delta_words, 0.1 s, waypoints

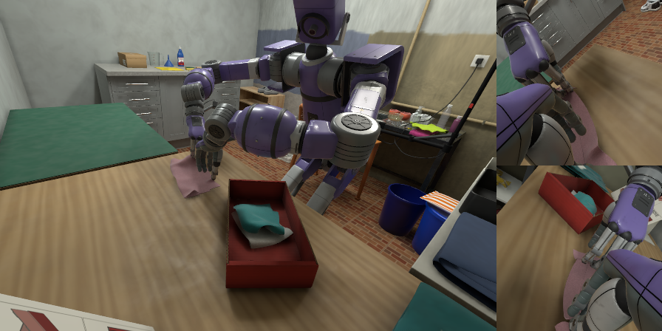R -142 363 750, -3 100 -1, 33 0 -95, 0, tips 12 36 124, 21 49 125, 3 49 125, -13 47 122. L -89 362 633, -3 100 -1, 46 1 -89, 36, tips 14 -21 124, 22 -72 126, 3 -71 125, -13 -72 122. Base. Camera 406, 4 46 89, 100 -8 0

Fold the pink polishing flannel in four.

R down 1 tipaway 0t505519493i499490495m501495497r500500500 L down 1 tipaway 0 open 1t500500500i501499501m500500500r500499500 B500500500
